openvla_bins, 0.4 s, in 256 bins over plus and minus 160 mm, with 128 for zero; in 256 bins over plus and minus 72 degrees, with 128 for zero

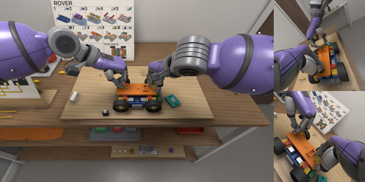R 66 -19 481, -1 64 76, -34 -72 61, 19, tips 15 27 124, 24 61 126, 6 62 126, -10 40 66. L -62 -24 473, 10 64 76, -93 32 -15, 0, tips 15 -47 122, 23 -46 124, 5 -44 121, -10 -43 56. Base. Head 0 50. Camera 1255, 0 -64 -77

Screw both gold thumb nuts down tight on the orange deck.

128 128 128 128 128 128 0 131 151 117 126 117 123 127 118 123 127 128 125 128 128 128 128 128 128 1 128 128 128 128 128 128 128 128 128 128 128 128 128 128 128 128 128
